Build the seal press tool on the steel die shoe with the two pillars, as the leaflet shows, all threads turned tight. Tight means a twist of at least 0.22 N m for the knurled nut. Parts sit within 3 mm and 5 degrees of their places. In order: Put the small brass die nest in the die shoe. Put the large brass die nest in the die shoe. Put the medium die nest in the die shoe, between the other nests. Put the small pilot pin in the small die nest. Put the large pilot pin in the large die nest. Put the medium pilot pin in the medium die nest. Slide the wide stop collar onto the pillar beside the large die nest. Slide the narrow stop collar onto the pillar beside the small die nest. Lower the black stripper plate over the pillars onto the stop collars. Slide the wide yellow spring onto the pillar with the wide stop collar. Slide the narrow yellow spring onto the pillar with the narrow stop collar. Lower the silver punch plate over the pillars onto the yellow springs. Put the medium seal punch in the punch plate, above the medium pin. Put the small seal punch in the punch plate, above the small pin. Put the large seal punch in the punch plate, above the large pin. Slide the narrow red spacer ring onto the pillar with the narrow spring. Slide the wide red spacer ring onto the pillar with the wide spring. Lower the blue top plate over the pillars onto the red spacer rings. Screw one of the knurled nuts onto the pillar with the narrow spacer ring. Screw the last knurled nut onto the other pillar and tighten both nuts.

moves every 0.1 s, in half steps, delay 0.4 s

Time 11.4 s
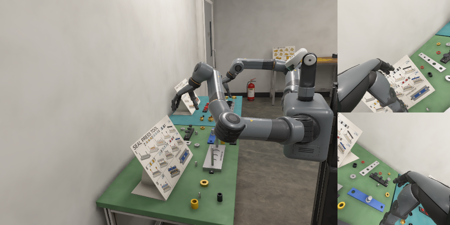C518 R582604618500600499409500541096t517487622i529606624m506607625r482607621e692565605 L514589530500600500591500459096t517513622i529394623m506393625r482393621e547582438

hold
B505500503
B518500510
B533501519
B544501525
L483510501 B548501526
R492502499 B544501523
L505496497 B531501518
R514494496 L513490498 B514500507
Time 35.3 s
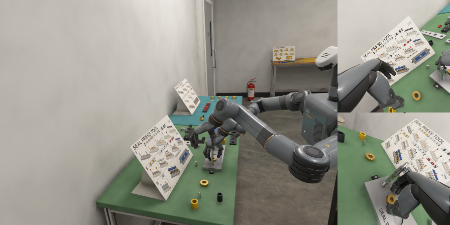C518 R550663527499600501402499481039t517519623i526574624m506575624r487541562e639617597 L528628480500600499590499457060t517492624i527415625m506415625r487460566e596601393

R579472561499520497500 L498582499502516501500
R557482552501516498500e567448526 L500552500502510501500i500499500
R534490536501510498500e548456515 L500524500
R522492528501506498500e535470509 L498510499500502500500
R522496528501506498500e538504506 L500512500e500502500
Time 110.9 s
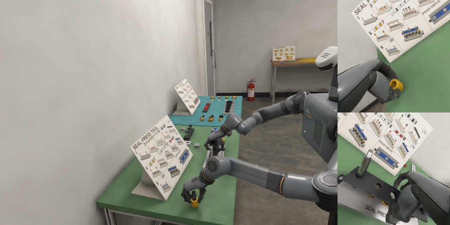C518 R553664540501600501411500545025t517518608i526574609m506545563r486543556e640635590 L512666447500600500594500466023t517472623i525432624m506432625r486457556e605613382

R502468501m500500506r500499505 L532436578500518500500
R502448501i500502503m500500506r500499505 L535446585501518498500e474480529
R501432504m500500506r500499506 L537452588501518498500
R503422524500498500500i500499500m500500505r500499505 L537458592500518500500
R509422551500496500500m500500504r500499504 L539464593500518500500
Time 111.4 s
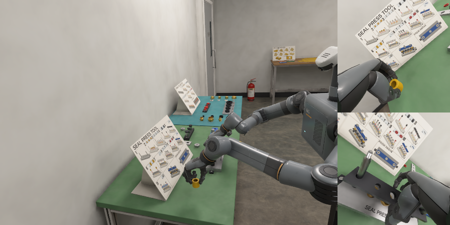C518 R553661540501600501411500545032t517514610i527580611m506544566r487542558e640634590 L517646459500600499588500453023t517472623i525432624m506432625r486457556e602607385

R513436578500494500500 L540468595500518500500
R515452597e550468546 L542470598500518500500
R517468604498496499500e561470545 L540474597500518500500
R516476606498494499500 L540476597502518501500
R518486607500494500500 L540480595503518499500
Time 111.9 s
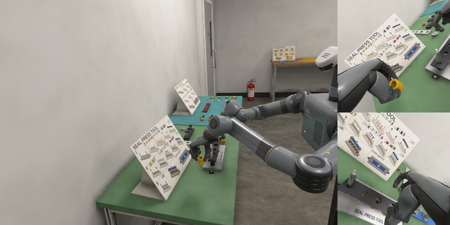C518 R555643548501600501410500543034t517512611i527580613m506544574r487540566e641628595 L527635483500600499579500439023t517472623i525432624m506432625r486457556e594604396

R518492607500496500500 L540484595500518500500
R517498609500496500500 L540486597500518500500e482484570
R517502611500496500500 L541488600500518500500
R518508607500496500500 L542488598502518501500
R517512602499496502500 L542492598502518501500t502481494i499509498m500511496
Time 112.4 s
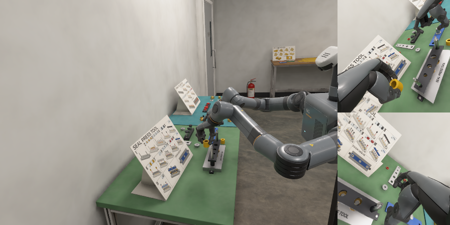C518 R559636576501600500408501539034t517512611i527580613m506544575r487540566e659621605 L538628510501600500567499426023t517472623i525432624m506432625r486457556e587602413

R515518591499496502500 L540494597502518501500
R511524575 L540498597502518501500
R507528549502498501500 L540502595500518500500
R503528522 L539506593500518500500
R502520507 L535512581502516501500e515492570
